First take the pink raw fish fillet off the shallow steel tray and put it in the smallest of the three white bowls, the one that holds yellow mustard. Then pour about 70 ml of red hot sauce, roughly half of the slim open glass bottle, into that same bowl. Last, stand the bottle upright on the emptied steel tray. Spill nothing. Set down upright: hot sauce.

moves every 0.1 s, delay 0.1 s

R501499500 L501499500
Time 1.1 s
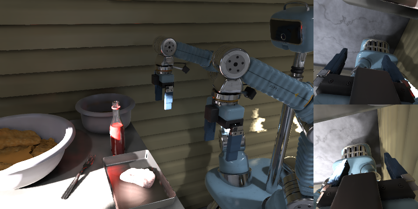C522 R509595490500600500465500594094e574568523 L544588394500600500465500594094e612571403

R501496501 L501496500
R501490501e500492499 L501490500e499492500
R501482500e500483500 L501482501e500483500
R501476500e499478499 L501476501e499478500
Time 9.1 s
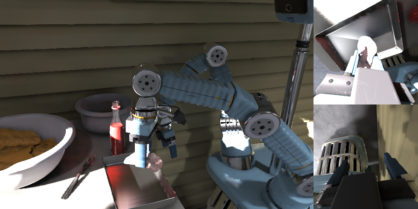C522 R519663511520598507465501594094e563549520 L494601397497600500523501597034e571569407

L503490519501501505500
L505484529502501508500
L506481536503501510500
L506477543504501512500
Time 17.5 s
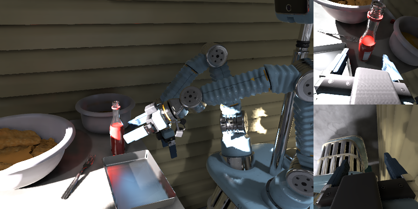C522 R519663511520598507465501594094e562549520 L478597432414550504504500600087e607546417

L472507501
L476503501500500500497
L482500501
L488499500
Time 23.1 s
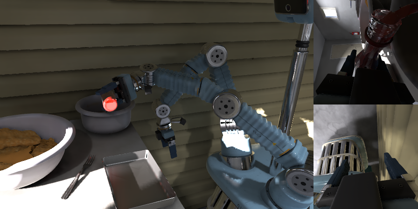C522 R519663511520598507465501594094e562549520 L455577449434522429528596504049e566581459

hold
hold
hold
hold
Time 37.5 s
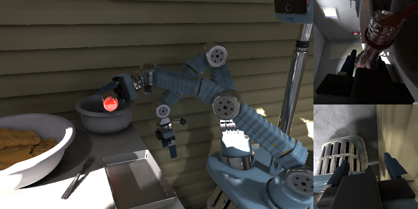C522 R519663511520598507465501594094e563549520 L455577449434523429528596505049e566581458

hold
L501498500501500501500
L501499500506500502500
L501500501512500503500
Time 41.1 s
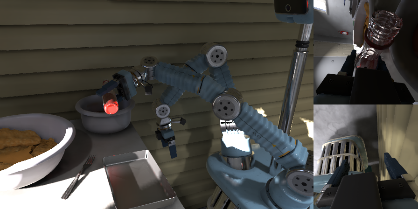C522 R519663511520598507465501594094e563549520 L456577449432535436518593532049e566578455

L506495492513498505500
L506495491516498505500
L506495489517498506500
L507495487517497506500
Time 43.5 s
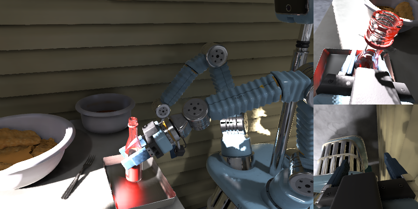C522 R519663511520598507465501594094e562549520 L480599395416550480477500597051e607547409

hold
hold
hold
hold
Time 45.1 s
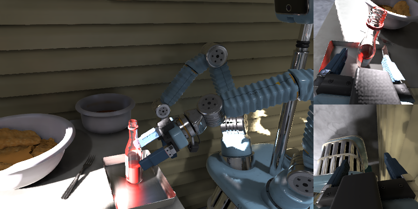C522 R519663511520598507465501594094e562549520 L492595398415550480477500597094e618546406

L524480505
L518484504
L510490503
L504495501
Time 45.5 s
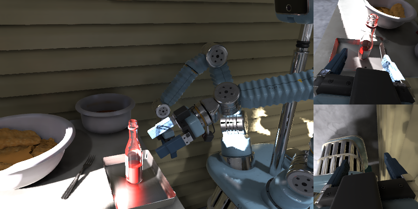C522 R519663510520598507465501594094e562549520 L502588400416550480477500597094e630547400

hold
hold
hold
hold
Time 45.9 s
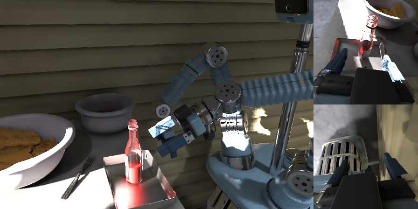C522 R519663510520598507465501594094e562549520 L502587400416550480477500597094e630547400

hold
hold
hold
hold
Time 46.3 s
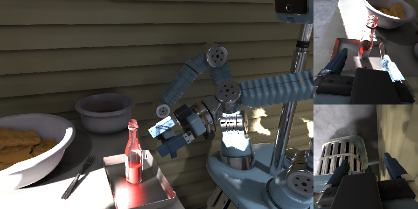C522 R519663510520598507465501594094e562549520 L502587400416550480477500597094e630547400

hold
hold
hold
hold
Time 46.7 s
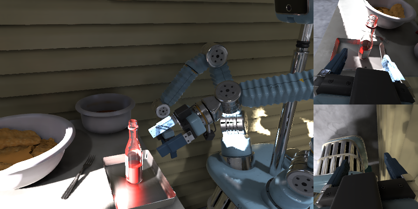C522 R519663510520598507465501594094e562549520 L502587400416550480477500597094e630547400

hold
hold
hold
hold
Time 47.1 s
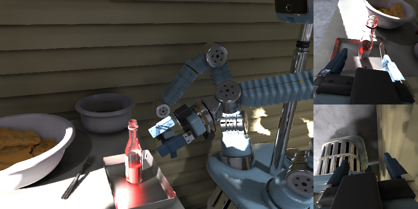C522 R519663510520598507465501594094e562549520 L502587400416550480477500597094e630547400

done
